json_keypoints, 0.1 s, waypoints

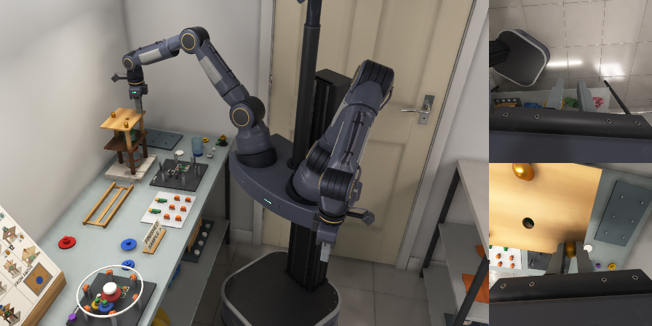R 274 -686 279, 0 0 -100, -60 -80 0, 17. L 321 439 326, 0 0 -100, 86 50 0, 22. Base. Camera 1022 936 1165, -53 -64 -56, -77 63 2
{"right": {"points": [274.4, -686.5, 399.4, 285.2, -671.3, 279.4, 263.3, -700.8, 279.3]}, "left": {"points": [321.2, 439.0, 445.8, 338.5, 449.9, 325.7, 302.6, 429.0, 325.8]}, "base": [0.0, 0.0, 0.000]}

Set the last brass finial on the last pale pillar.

{"right": {"points": [274.2, -685.7, 399.7, 288.2, -667.4, 279.7, 260.4, -705.0, 279.8]}, "left": {"points": [321.2, 439.2, 445.5, 338.2, 450.9, 325.5, 302.6, 429.5, 325.5]}, "base": [-0.2, 0.0, -0.001]}
